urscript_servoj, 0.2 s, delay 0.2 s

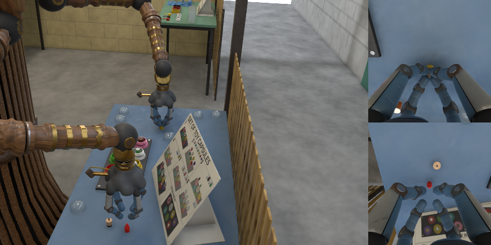R joints 86 78 -114 114 68 -74 -10, 499 -482 89, 0 0 -100, 71 70 0, 29, tips 0 -24 179, 24 0 179, 0 24 179, -24 0 178. L joints 44 87 -127 110 72 -57 27, 563 216 36, 0 0 -100, -71 71 0, 8, tips 0 13 177, 16 1 178, 0 -15 178, -15 1 178. Torso joints 480. Base. Camera 668 -1421 950, 0 87 -49, 100 2 5
servoj([1.4972, 1.3581, -1.9814, 1.9981, 1.1928, -1.3000, -0.1831]) # right
rq_move(218) # right
set_thumb([0.000, -0.024, 0.179]) # right
set_index([0.024, 0.000, 0.179]) # right
set_middle([0.000, 0.024, 0.179]) # right
set_ring([-0.024, 0.000, 0.178]) # right
servoj([0.7709, 1.5112, -2.2230, 1.9194, 1.2495, -0.9868, 0.4781]) # left
rq_move(245) # left
set_thumb([0.000, 0.013, 0.177]) # left
set_index([0.016, 0.001, 0.178]) # left
set_middle([0.000, -0.015, 0.178]) # left
set_ring([-0.015, 0.001, 0.178]) # left
set_torso([0.480])
set_base([0.000, 0.000, 0.0000])

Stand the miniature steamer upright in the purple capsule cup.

rq_move(217) # right
set_middle([0.000, 0.024, 0.178]) # right
servoj([0.7722, 1.5160, -2.2183, 1.9245, 1.2534, -0.9911, 0.4787]) # left
rq_move(255) # left
set_thumb([0.000, 0.011, 0.176]) # left
set_index([0.009, 0.000, 0.175]) # left
set_middle([0.000, -0.009, 0.175]) # left
set_ring([-0.009, 0.000, 0.175]) # left
set_base([0.000, 0.000, 0.0002])
